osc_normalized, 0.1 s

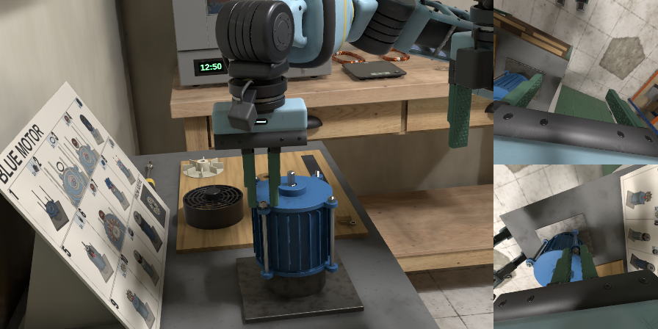R 635 -26 169, 0 0 -100, 96 -29 0, 16. L 430 144 251, 0 0 -100, 0 100 0, 110. Base. Camera 837 624 479, -25 -90 -36, -95 29 -6

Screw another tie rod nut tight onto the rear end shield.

[0.000, 0.000, 0.000, 0.000, 0.000, 0.348, 0.70, 0.000, 0.000, 0.000, 0.000, 0.000, 0.000, -1.00, 0.000, 0.000, 0.000]
